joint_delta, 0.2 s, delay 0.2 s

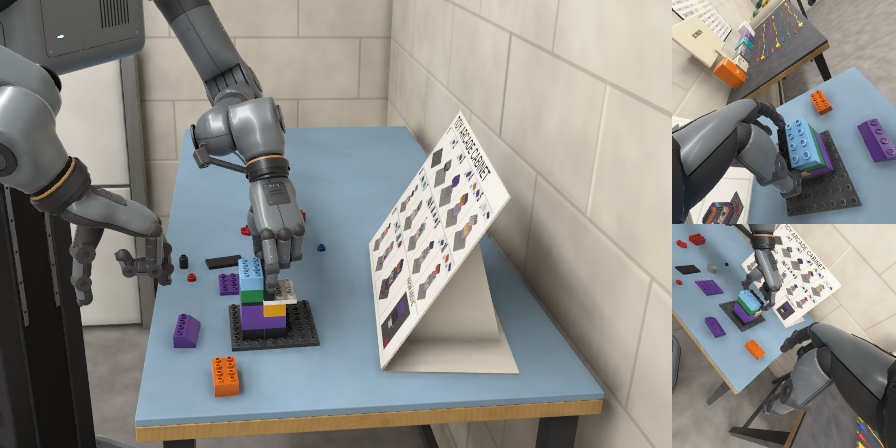R joints 6 110 -35 130 114 -21 -36, 418 -328 193, 0 0 -100, 64 76 0, 52, tips 17 0 124, 28 93 125, 6 44 75, -13 40 67. L joints 21 21 -57 106 15 -64 24, 461 -65 99, -1 2 -100, -71 70 2, 43, tips 16 -4 120, 27 -83 119, 6 -45 64, -14 -43 56. Torso joints 794. Base. Camera 954 -977 617, -36 85 -39, 92 40 2

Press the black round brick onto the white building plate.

R500501500501501501499501t500499500i500500500m500500500r500500500 L507505527600499390534509t500505504i501490506m500501509r500503508 B500500500
